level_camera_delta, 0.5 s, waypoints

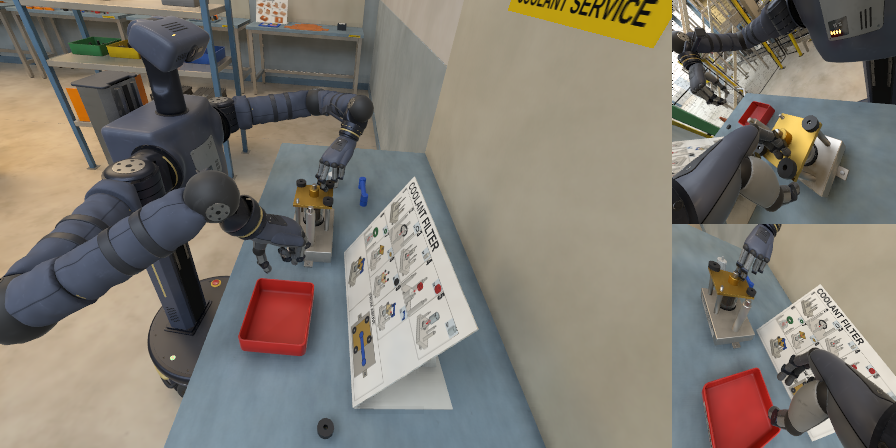R -80 454 447, -1 100 0, 82 0 57, 38, tips 15 20 124, 23 73 125, 6 73 126, -10 40 66, -22 39 59. L 14 496 821, 0 100 0, 58 0 82, 40, tips 15 -20 124, 24 -73 125, 7 -77 126, -10 -40 66, -21 -39 59. Base. Camera 1497, 4 62 78, 100 -6 0

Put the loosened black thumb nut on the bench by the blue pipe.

R500499501500500500499t500500500i500500500m500500500r500500499l500500500 L500500500500500500498t499500500i500500500m499503499r500500500l500500500
